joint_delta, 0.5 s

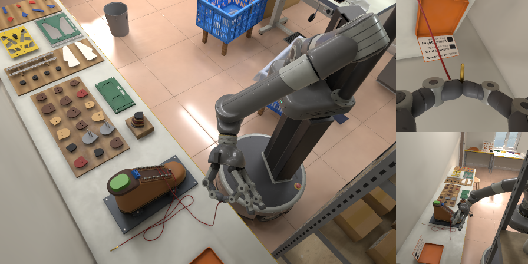R joints -80 41 -58 117 -46 -73 22, 515 476 284, 21 79 -57, -72 52 46, 0, tips 0 -11 159, 30 113 167, 0 8 161, -30 104 171. Torso joints 865. Base. Camera 701 771 1128, -16 -55 -82, -98 21 5

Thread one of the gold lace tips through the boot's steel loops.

R470664392477519497163501t500503497i500500500m500494496r500500500 B500500500
